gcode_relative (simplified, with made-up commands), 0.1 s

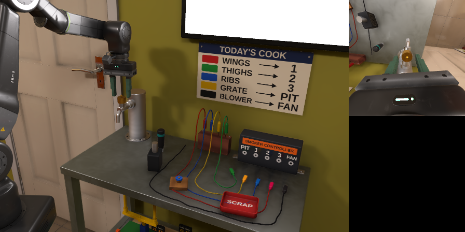R 493 -283 224, -1 0 -100, 22 98 0, 47. Camera -612 -515 596, 92 3 -38, 4 -100 1

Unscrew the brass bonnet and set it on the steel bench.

G91 G1 X-0.2 Y-0.3 Z-5.2 A-0.1 B-0.2 C-0.1 S46.7
